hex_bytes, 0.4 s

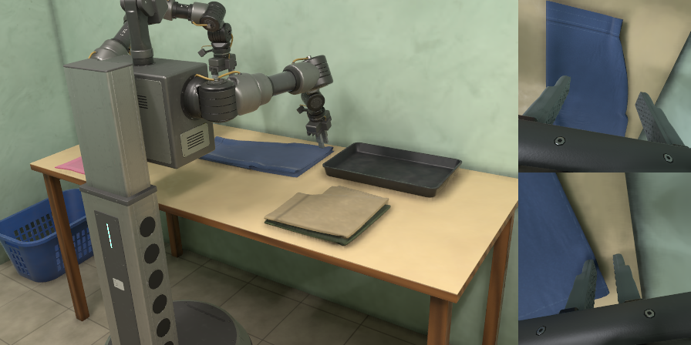R 203 769 2051, 20 94 27, 55 -34 76, 22. L -165 546 2122, 1 100 0, 59 -1 81, 80. Base. Camera 797, -2 39 92, 100 6 0

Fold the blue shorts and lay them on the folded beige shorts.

80782A71384F801801A7E800800800800800800453800800800
